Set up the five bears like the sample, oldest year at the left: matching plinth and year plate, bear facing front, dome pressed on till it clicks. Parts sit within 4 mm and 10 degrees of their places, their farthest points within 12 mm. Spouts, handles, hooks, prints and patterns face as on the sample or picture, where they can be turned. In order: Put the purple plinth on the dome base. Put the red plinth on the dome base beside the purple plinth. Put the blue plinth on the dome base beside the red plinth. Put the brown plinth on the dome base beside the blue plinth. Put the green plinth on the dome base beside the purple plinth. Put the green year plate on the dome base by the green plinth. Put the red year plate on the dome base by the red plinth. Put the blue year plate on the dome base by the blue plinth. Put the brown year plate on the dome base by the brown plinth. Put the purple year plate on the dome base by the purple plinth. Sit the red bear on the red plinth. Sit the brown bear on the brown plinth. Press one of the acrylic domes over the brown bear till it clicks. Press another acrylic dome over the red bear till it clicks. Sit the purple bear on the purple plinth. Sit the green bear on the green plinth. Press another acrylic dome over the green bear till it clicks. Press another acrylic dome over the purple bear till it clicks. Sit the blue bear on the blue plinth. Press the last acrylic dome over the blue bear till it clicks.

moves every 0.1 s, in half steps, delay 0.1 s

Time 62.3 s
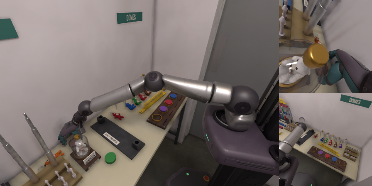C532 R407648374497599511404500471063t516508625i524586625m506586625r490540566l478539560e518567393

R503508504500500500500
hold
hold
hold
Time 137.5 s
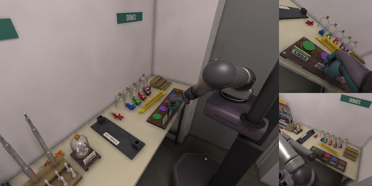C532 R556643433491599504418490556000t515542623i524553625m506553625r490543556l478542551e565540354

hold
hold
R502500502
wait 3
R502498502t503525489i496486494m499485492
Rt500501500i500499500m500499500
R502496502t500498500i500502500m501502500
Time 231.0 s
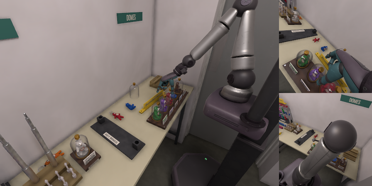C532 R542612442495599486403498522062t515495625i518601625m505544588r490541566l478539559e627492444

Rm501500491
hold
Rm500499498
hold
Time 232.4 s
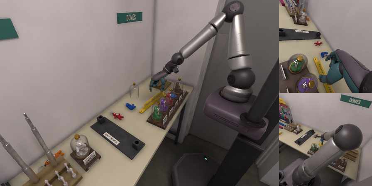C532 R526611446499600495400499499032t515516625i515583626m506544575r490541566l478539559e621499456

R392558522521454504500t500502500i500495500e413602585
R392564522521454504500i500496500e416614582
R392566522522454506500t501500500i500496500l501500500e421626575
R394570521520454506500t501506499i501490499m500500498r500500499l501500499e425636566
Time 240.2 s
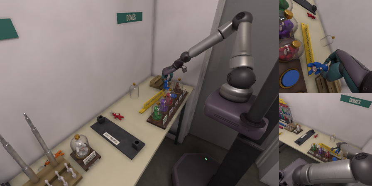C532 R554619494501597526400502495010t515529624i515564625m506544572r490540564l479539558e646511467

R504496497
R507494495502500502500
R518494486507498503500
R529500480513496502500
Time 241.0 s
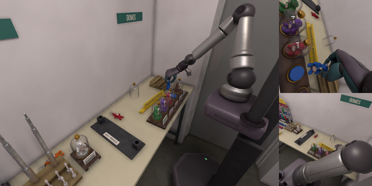C532 R561622489498593536400501492010t515529624i515563625m506544572r490540564l479539558e634499456

R549530472523498504500
R543528479519498502500
R532524486
R520518490508500500500
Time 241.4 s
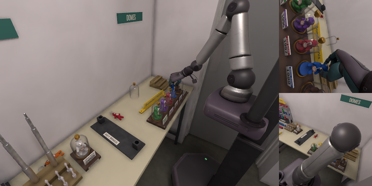C532 R567626486496589545400500490010t515529624i515563625m506544572r490540564l479539558e624496451

hold
hold
hold
R502500498
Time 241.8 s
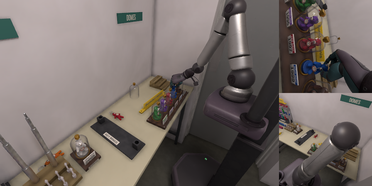C532 R568627485496588548400500491010t515529624i515563625m506544572r490540564l479539558e621497452

hold
hold
hold
hold
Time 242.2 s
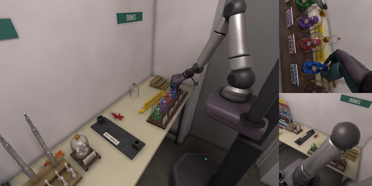C532 R568628485496588548400500491010t515529624i515563625m506544572r490540564l479539558e621497452

R502504498500496500500
R503510495500494500500
R503514493500492500500
R503516495
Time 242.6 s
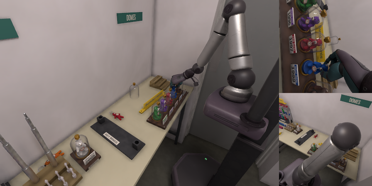C532 R568629485495588548401500489010t515529624i515563625m506544572r490540564l479539558e621497453

R503514495
R503512495
R505510493
R507506493
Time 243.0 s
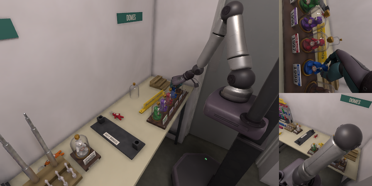C532 R569631484494588547401500487010t515529624i515563625m506544572r490540564l479539558e620499456

hold
R505500495
R504500497
hold
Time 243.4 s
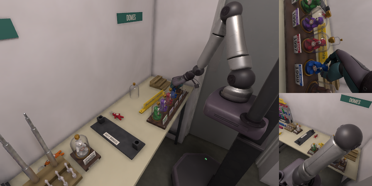C532 R569632483494588547401500487010t515529624i515563625m506544572r490540564l479539558e620500456

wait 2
Ri500499500
R502496498t500499500i500502500
Rt500494500i500507500m500500501r500500501l500500501
R502494498t500491500i500510500m500500502r500500502l500500502
R502488500
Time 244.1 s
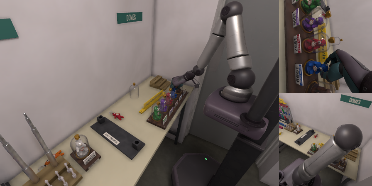C532 R569631483494588547401500487015t515525624i516568625m506544573r490540565l479539558e620499456

R502478500
R502460500
R502446498
R502446498
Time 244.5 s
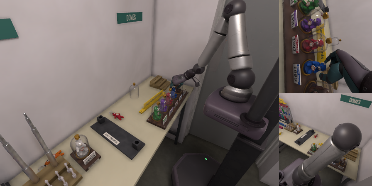C532 R569626483494588547401500487024t515520624i515574625m506544574r490540566l479539560e623496451

R502456500
R502474500
hold
hold
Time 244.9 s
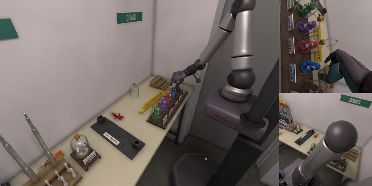C532 R569621483494588547401500487024t515520624i515574625m506544574r490540566l479539560e626493446

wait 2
Rt500499501i500502501m500500501
Rt500492502i501510502m499501512
Rt500481501i504519501m498514534
Rt500474499i505525499m498543547
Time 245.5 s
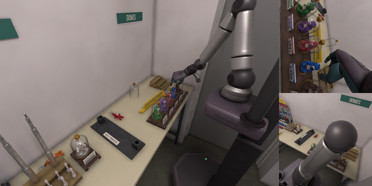C532 R569621483494588547401500487028t515517625i516577626m506543577r490540566l479539560e626492445

Rt500476497i506522497m500557537
Ri505513497m502545516
Rm502526502
hold
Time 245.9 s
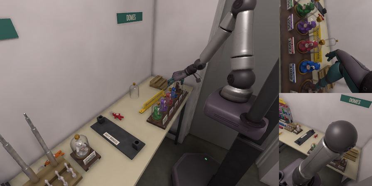C532 R569621483494588547401500487095t515490624i522604625m505596626r490540566l479539560e626492445

hold
R488486500498504500500t500511501i500490500m500488500
R472474504494508499500m500488500
R438466508486518501500t500515501m500488500
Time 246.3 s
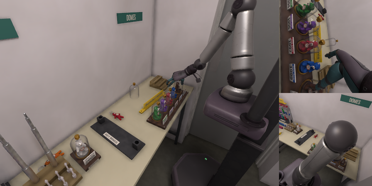C532 R569621483494588547401500487096t515490624i523601626m506603625r490540566l479539560e626492445

R409466512480528500500t500512500i501492499m500488500
R383470515474536501500t500513500i501489500m500488500
R371476518472540502500t500513500i500489500m500488500
R365482517470542504500t500512500i500488500m500488500
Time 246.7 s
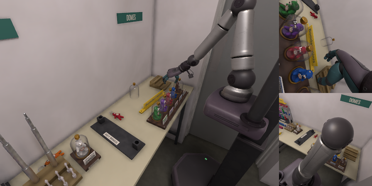C532 R557616485500592539400500500063t515507624i524586625m506586625r490540566l479539560e622491443

R365488517470542504500t500510500i500488500m500488500
R365490517469542506500t500509500i500493500m500495500
R367494516471542508500t500502500i500494500m500495500
R369496518472542512500t500503500
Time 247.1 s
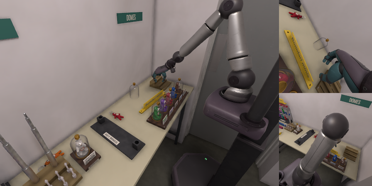C532 R536614488506597522403500523036t515521624i524572626m506572625r490540566l479539560e609495445

R369498518472544514500t500501500i500498500m500498500
R369500518472544514500t501508499i499496499m500496499r500500498l500500499
R369502518474542515500t500503499i500498499m500498499r500500499
R373504517477540517500t500501500i500501500m501500500l501500500
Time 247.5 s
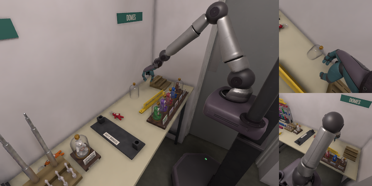C532 R512614490502600503412500548027t515526624i523568625m506569625r490540565l479539559e591503446

R381508518479538516500i500502501m500501501r500500501l500500501
R405510513483532516500t500498501
R431510510488524513500
R462506505493514507500
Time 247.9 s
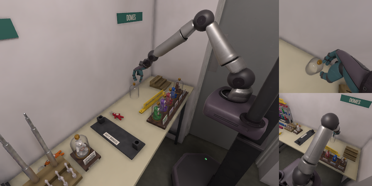C532 R493616492493599492424500565029t515525625i523569626m506569626r490540566l478539560e579510446

R484502503
hold
hold
hold
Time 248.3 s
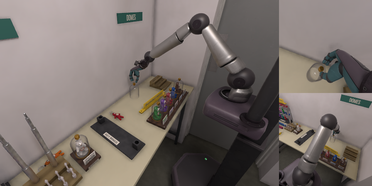C532 R489616493491599490427500568030t515524625i523569626m506569626r490540566l478539560e577512446

hold
hold
R504498501
hold
hold
R504498501
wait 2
R502508500
R502520500
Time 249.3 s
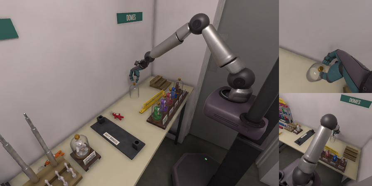C532 R489616493491599490426500568030t515524625i523569626m506569626r490540566l478539560e578512446

R502528498
R502530498
R502528498
R502526498
